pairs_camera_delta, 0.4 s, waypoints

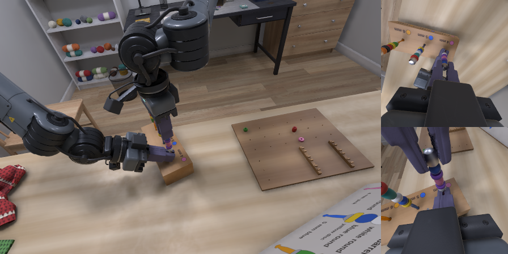R -60 80 554, 88 17 44, 22 67 -71, 3. L -63 10 487, 10 71 70, 49 58 -65, 13. Base. Camera 512, -10 -70 -70

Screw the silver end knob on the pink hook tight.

R: position x=+0 y=+0 z=+0 grip=-3 | L: position x=+0 y=+0 z=+0 rotation rx=-0.1 ry=-0.9 rz=-0.9 grip=+15 | base forward=+0 left=+0 turn_left=+0.0
